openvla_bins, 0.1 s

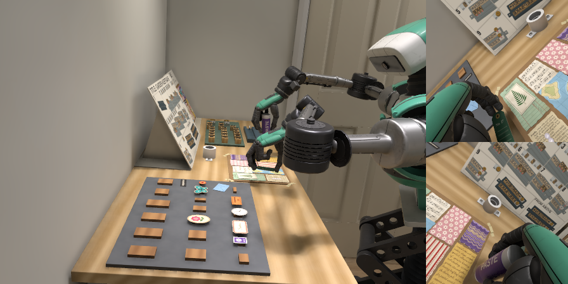R 196 -48 1366, 1 97 26, -100 0 3, 25, tips 15 25 125, 23 65 126, 6 64 125, -10 42 57, -22 42 52. L 160 75 1124, -8 96 27, 98 13 -16, 52, tips 15 -12 124, 24 -79 125, 7 -79 125, -10 -41 64, -21 -39 58. Base. Camera 440, 6 -96 -28

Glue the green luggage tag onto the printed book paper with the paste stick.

128 128 128 128 128 128 24 128 127 129 128 128 128 128 129 129 128 128 129 128 128 128 137 130 136 128 130 131 132 128 128 128 128 128 128 128 128 128 128 128 128 128 128 128 128 128 128
